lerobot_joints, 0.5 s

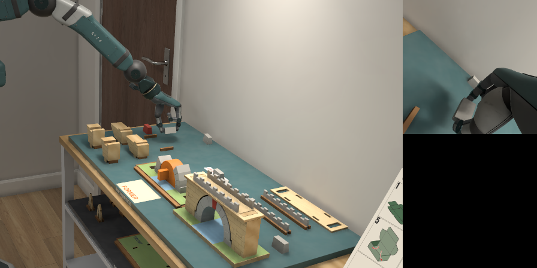R joints -69 68 65 6 -11, 313 697 72, 14 4 -99, 21 98 7, 23, tips 15 19 124, 15 70 126, 7 43 69. Torso joints 731. Base. Camera 1908 -200 732, -79 51 -35, 52 85 7
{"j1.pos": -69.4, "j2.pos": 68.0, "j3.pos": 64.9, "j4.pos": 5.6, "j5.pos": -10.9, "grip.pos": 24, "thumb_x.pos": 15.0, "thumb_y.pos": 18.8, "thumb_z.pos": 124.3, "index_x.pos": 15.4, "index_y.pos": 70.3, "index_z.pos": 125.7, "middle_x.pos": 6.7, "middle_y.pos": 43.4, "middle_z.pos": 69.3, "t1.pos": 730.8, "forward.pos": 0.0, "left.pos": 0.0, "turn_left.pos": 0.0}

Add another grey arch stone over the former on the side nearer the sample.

{"j1.pos": -60.7, "j2.pos": 64.2, "j3.pos": 71.6, "j4.pos": -2.8, "j5.pos": -29.0, "grip.pos": 8, "thumb_x.pos": 15.7, "thumb_y.pos": 23.0, "thumb_z.pos": 123.7, "index_x.pos": 15.8, "index_y.pos": 66.4, "index_z.pos": 125.0, "middle_x.pos": 6.6, "middle_y.pos": 43.4, "middle_z.pos": 69.2, "t1.pos": 730.8, "forward.pos": -0.1, "left.pos": 0.0, "turn_left.pos": 0.0}
